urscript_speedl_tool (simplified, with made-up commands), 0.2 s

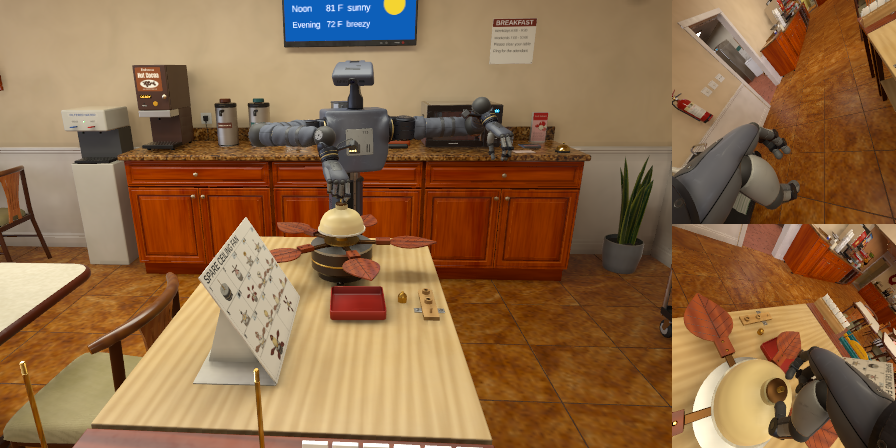R 8 420 1483, -5 100 6, 42 7 -91, 21, tips 16 21 107, 17 71 108, 6 45 63, -10 43 56, -22 42 51. L 621 331 1777, 6 99 -11, -47 12 88, 40, tips 15 -20 124, 24 -75 125, 6 -75 125, -10 -40 66, -21 -39 59. Base. Camera 1437, 0 32 95, 100 1 0

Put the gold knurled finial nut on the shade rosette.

right: speedl(in_tool([-0.056, -0.088, -0.154, -0.12, 0.01, 0.09]), a=5)
right: rq_move(176)
right: set_thumb([0.000, -0.020, -0.001])
right: set_index([0.000, 0.029, -0.001])
right: set_middle([0.000, -0.004, 0.028])
right: set_ring([0.001, -0.011, 0.031])
right: set_little([0.003, -0.010, 0.030])
left: speedl(in_tool([-0.126, -0.004, 0.137, -0.13, -0.05, -0.45]), a=5)
left: rq_move(151)
left: set_thumb([0.000, -0.001, 0.000])
left: set_index([0.000, -0.005, 0.000])
left: set_middle([0.000, -0.001, 0.005])
left: set_ring([0.000, 0.000, 0.000])
left: set_little([0.000, 0.000, 0.000])
set_base([0.000, 0.000, 0.00])
